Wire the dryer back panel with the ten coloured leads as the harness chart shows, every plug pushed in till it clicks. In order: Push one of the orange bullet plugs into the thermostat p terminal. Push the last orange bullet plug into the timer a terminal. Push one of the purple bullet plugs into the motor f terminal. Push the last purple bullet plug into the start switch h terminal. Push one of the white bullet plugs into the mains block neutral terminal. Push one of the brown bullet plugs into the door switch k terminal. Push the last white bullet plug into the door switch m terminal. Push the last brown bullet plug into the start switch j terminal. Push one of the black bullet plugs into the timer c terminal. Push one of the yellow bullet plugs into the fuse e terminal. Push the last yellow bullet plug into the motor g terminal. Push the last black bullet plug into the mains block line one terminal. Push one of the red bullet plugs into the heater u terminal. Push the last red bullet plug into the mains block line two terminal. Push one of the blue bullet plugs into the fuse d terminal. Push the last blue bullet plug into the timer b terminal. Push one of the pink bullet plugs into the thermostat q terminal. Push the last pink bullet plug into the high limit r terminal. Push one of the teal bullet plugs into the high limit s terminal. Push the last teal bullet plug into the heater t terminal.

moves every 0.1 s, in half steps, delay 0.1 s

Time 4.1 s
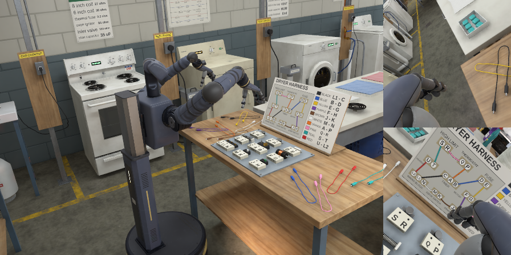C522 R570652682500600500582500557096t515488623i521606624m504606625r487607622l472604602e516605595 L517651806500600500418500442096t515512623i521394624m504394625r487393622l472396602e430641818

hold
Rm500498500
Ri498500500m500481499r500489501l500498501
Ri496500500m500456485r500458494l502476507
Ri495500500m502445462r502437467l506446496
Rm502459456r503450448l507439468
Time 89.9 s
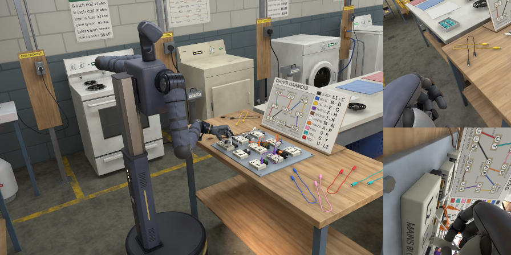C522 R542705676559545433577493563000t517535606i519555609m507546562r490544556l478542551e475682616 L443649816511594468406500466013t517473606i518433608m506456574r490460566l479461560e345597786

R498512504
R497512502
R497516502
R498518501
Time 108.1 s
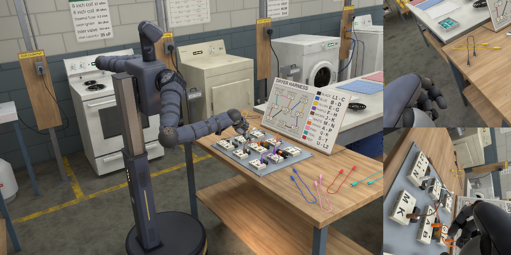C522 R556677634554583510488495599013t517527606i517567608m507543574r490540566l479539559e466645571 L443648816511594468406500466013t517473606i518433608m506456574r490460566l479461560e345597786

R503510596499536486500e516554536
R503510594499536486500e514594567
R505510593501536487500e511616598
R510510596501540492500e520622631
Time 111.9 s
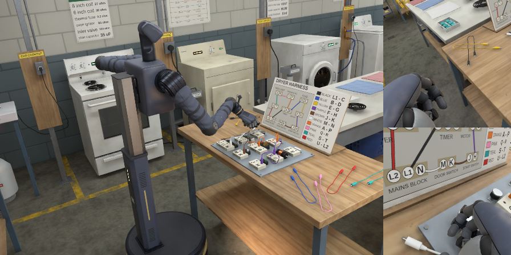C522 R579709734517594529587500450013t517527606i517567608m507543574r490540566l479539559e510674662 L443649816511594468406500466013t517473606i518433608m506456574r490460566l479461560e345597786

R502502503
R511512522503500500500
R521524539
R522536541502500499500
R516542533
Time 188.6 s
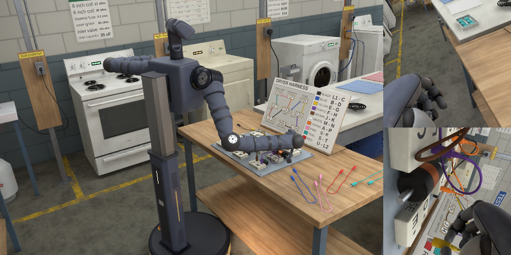C522 R626699648568545558437496578000t518535607i518555609m506545562r490543556l478541551e533666595 L454649811518594471415500448013t517473606i518433608m506456574r490460566l479461560e365597762

R498516504t503524484i506477481
R498518504i506477480
R500516503
R498510501t503524483
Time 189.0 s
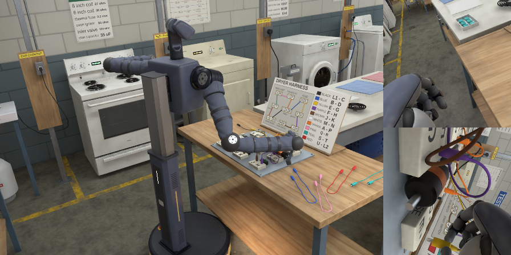C522 R626702649568545558437496578000t518535607i519555609m506545562r490543556l478541551e533668597 L454649812518594471415500448013t517473606i518433608m506456574r490460566l479461560e365597762

R500504500
hold
hold
R500502500498500501500
R500504500
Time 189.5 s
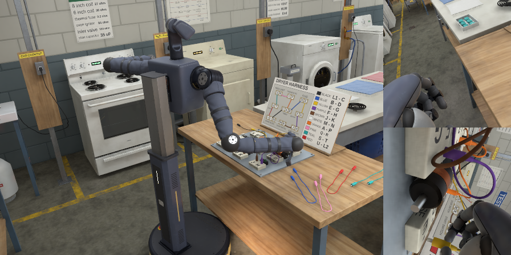C522 R626703649568545557437496578000t518535607i518555609m506545562r490543556l478541551e534668597 L454649811518594471415500448013t517473606i518433608m506456574r490460566l479461560e365597762

R500506500
R500508500
R498508501
R498508501
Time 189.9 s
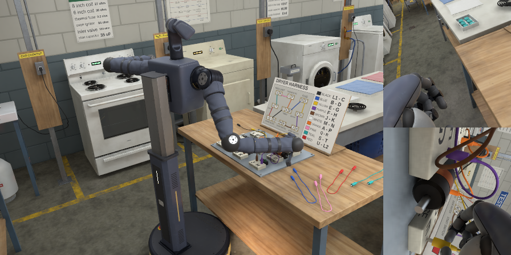C522 R626704649568546557437496578000t517535607i519555609m506545562r490543556l478541551e534668597 L454649811518594471415500448013t517473606i518433608m506456574r490460566l479461560e365597762

R499508498
R499510498
R499512498
R499514498e499498498
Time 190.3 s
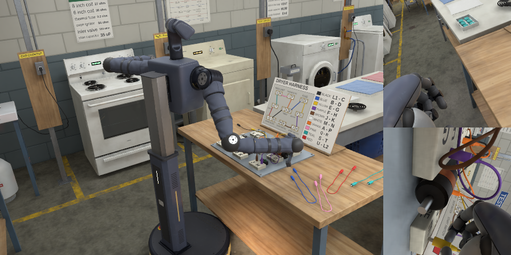C522 R626705649568545557437497578000t517535606i519556609m506545562r490543556l478541551e534668598 L454649812518594471415500448013t517473606i518433608m506456574r490460566l479461560e365597762

R499512498e499496498
R499514496
R499516496
R500518497
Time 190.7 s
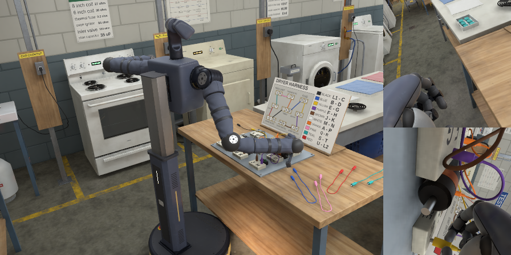C522 R626706649568545557437496578000t517535606i518556609m506545562r490543556l478541551e534668598 L454649812518594471415500448013t517473606i518433608m506456574r490460566l479461560e365597762

R500520497
R499522496
R499524496
R499520496
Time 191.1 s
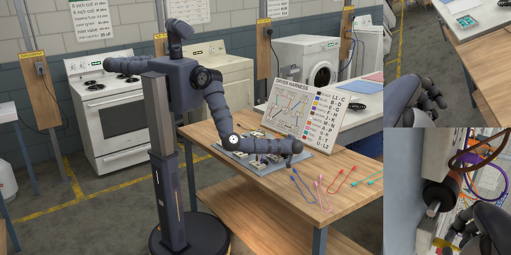C522 R626707649568545558437497577000t516535606i518556609m506545562r490543556l478541551e535668598 L454649812518594471415500448013t517473606i518433608m506456574r490460566l479461560e365597762

Rt505523485
Rt505524484i506477481
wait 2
R499512498t503513493i503486492
R500504500t501500500i500499500
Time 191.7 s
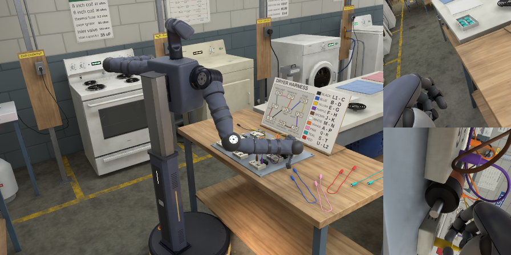C522 R626707649568545557437497578000t515536606i518556609m506545562r490543556l478541551e535668598 L454649812518594471415500448013t517473606i518433608m506456574r490460566l479461560e365597762

R500502500t500498500i500501500
R500500500t500497500i500503500
R501498502t500496500i500504500
R501494502t501492501i499509499m500499503r500499502l500499502
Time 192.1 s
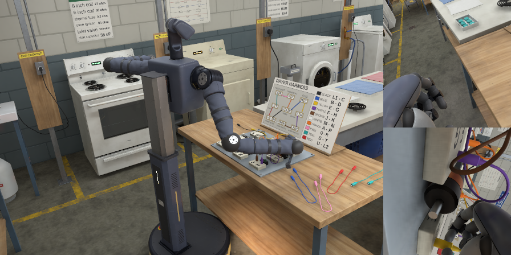C522 R626707649568546557437496578004t515533606i518558609m506545562r490543556l478541551e534668598 L454649811518594471415500448013t517473606i518433608m506456574r490460566l479461560e365597762

R500494500t501493501i499509499m500499507r500497503l501497503
R499494498t501497500i499506499m500498507r500498506l501498505
Rm500499507r500499504
Rm500500505
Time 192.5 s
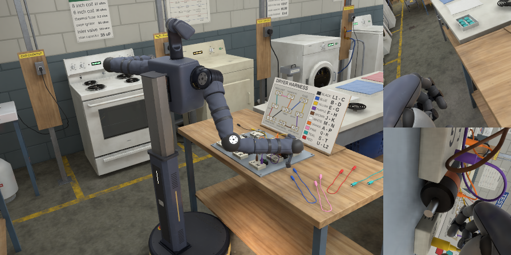C522 R626706649568546557437496578014t516526607i517567608m506543569r490540561l479539555e534668598 L454649811518594471415500448013t517473606i518433608m506456574r490460566l479461560e365597762

Rt501500500r500500502l500500502
Rm500501502r500500502
R499496498r500500502l500500502
R493478493r500500502
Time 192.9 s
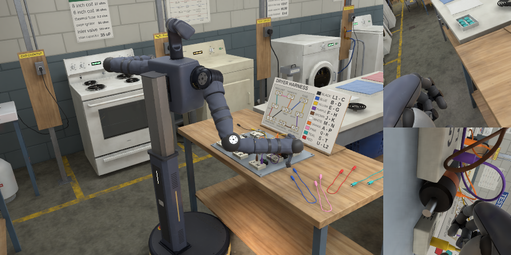C522 R626706649568546557437496578014t517526607i517567608m506544574r490540563l478539557e534668597 L454649812518594471415500448013t517473606i518433608m506456574r490460566l479461560e365597762

R483456490498504501500r500500502l500500502
R471434504495512506500r500500502
R462420522491522514500e450470455
R464428546486532522500
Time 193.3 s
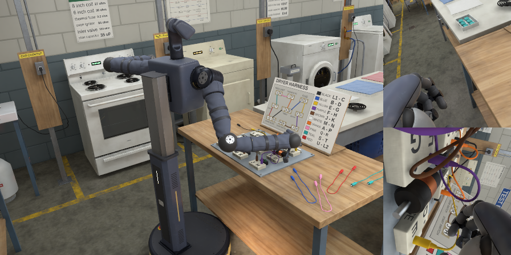C522 R622697648569549553441497580014t517526607i517567608m506544574r490540565l478539559e528666593 L455649811518594471415500448013t517473606i518433608m506456574r490460566l479461560e365597762

R468444562486538525500
R473458571489538525500
R474468573490538527500e523490494
R474474570494538529500e533514518
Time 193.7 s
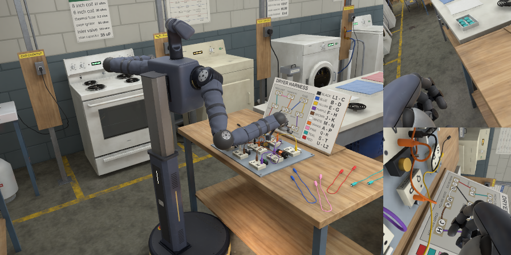C522 R614684661569567525467498595014t517526607i517568608m506544574r490540566l478539560e527657584 L454649812518594471415500448013t517473606i518433608m506456574r490460566l479461560e365597762

R476480569497540530500e542528534
R478488568497542530500e548538549
R479492567498542531500e550544565
R479494567501540532500e548546577
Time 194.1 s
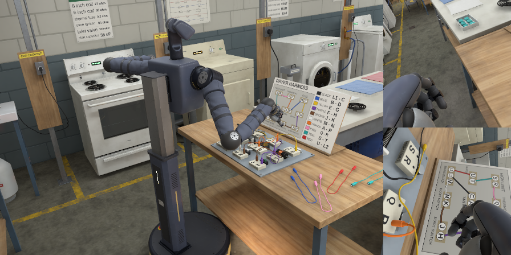C522 R608681676557582503498498600014t517526607i517568608m506544574r490540566l478539560e537665595 L454649811518594471415500448013t517473606i518433608m506456574r490460566l479461560e365597762

R478496565502540530500
R478498565505540528500
R478498565508540529500
R480500564508540529500
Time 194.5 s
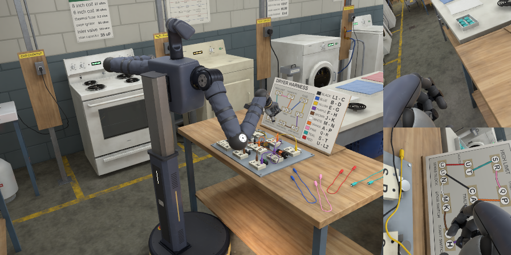C522 R603681690536593491529498596014t517526607i517568608m506544574r490540566l478539560e545674614 L454649811518594471415500448013t517473606i518433608m506456574r490460566l479461560e365597762

R480500564510540527500
R478502562514538527500
R478504562516538526500
R477508561516540523500
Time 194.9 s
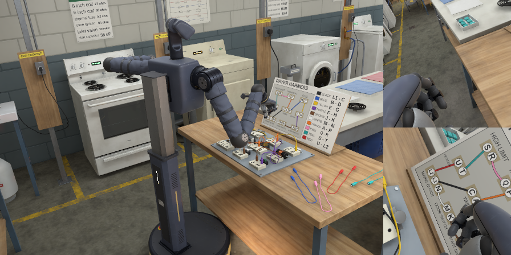C522 R597681704513599492556499583014t517526607i517568608m506544574r490540566l478539560e545680634 L454649812518594471415500448013t517473606i518433608m506456574r490460566l479461560e365597762

R477512561518540522500
R476516559520538520500e473514551
R478520558523538518500e483508524
R478540555524540517500e485504496
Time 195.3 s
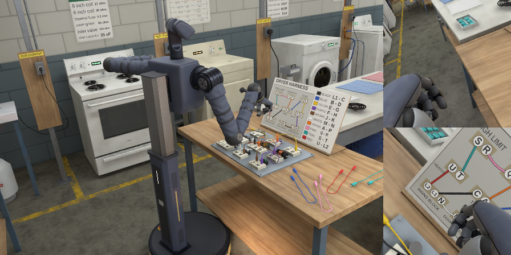C522 R591684718496600505578500562014t517526607i517568608m506544574r490540566l478539560e540683645 L454649812518594471415500448013t517473606i518433608m506456574r490460566l479461560e365597762

R479560550523538515500e480504482
R486576535520530510500e464510481
R491584521516522508500e462510475
R492574513511516505500e479504471
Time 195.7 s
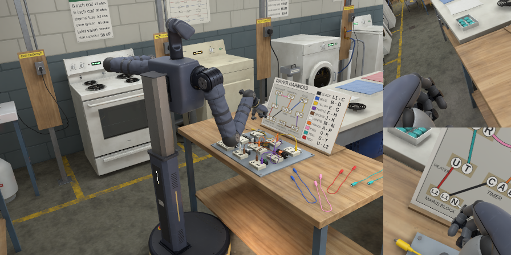C522 R587698728489597522591501541014t517526607i517568608m506544574r490540566l478539560e534685641 L454649811518594471415500448013t517473606i518433608m506456574r490460566l479461560e365597762

R496556508508510501500e485500479
R498532501506506501500e487502489
hold
hold
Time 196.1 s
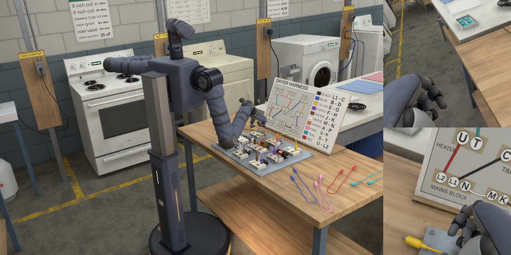C522 R586708730489595528594501534014t517526607i517568608m506544574r490540566l478539560e532685638 L454649811518594471415500448013t517473606i518433608m506456574r490460566l479461560e365597762

hold
R495506511
R491514521e504498509
R485520531500502500500e511498509
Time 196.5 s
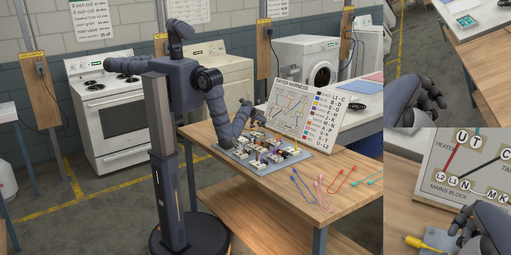C522 R586709731489595528594500534014t517526607i517568608m506544574r490540566l478539560e532685640 L454649811518594471415500448013t517473606i518433608m506456574r490460566l479461560e365597762

R483526534502504499500e505500514
R485534533e505500511
R487536527e512498506
R493528515e510498503
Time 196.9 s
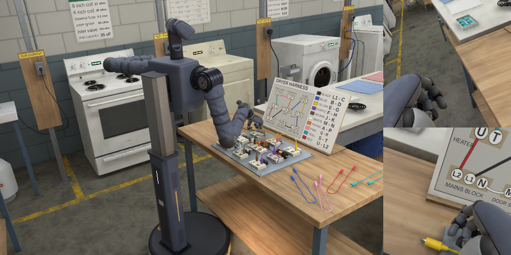C522 R582716738490595529594500533014t517526607i517568608m506544574r490540566l478539560e534685642 L454649812518594471415500448013t517473606i518433608m506456574r490460566l479461560e365597762

R499516506e503500500
R500508500
R499504498
R499504498
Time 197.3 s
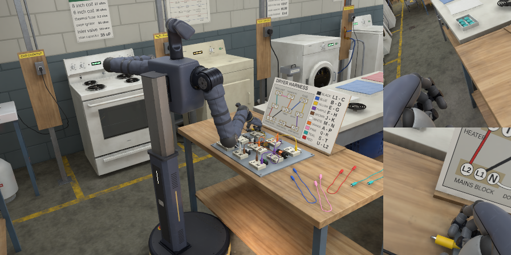C522 R582718740491595529594499533014t517526607i517567608m506544574r490540566l478539560e535685642 L454649811518594471415500448013t517473606i518433608m506456574r490460566l479461560e365597762

Rt500504500i500496500
Rt500505500i500495500
hold
Ri501495500
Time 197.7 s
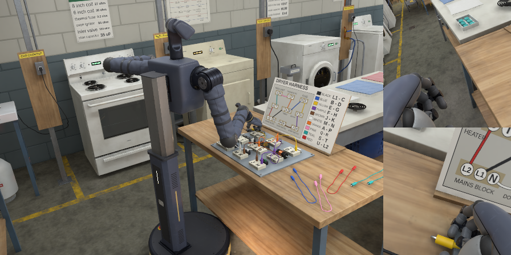C522 R582718740491595529594499533009t517530607i518564608m506544574r490540566l478539560e535685642 L454649812518594471415500448013t517473606i518433608m506456574r490460566l479461560e365597762

Rt500502500i501495500
Ri501495500
Rt500502500i500495500
Rt500503500i500495500
